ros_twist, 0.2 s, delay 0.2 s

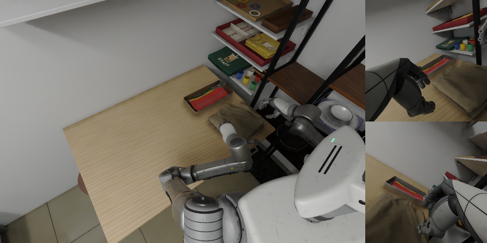R 561 -285 243, 29 18 -94, 91 26 33, 40, tips 14 23 134, 25 79 135, 6 79 135, -11 79 132. L 475 -42 232, 26 -24 -94, -96 -13 -23, 40, tips 14 -22 134, 25 -79 135, 7 -79 135, -12 -79 131. Base. Camera 36 314 1087, 54 -13 -83, -22 -98 2

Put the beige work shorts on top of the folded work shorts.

right_twist: {linear: {x: 0.008, y: 0.025, z: 0.024}, angular: {x: -0.01, y: 0.10, z: -0.02}}
right_gripper: {position: 0.040}
right_thumb: {thumb_x: 0.000, thumb_y: 0.000, thumb_z: 0.000}
right_index: {index_x: 0.000, index_y: 0.000, index_z: 0.000}
right_middle: {middle_x: 0.000, middle_y: 0.000, middle_z: 0.000}
right_ring: {ring_x: 0.000, ring_y: 0.000, ring_z: 0.000}
left_twist: {linear: {x: 0.018, y: 0.017, z: 0.023}, angular: {x: 0.00, y: 0.06, z: -0.06}}
left_gripper: {position: 0.040}
left_thumb: {thumb_x: 0.000, thumb_y: 0.000, thumb_z: 0.000}
left_index: {index_x: 0.000, index_y: 0.000, index_z: 0.000}
left_middle: {middle_x: 0.000, middle_y: 0.000, middle_z: 0.000}
left_ring: {ring_x: 0.000, ring_y: 0.000, ring_z: 0.000}
cmd_vel: {linear: {x: 0.000, y: 0.000}, angular: {z: 0.00}}
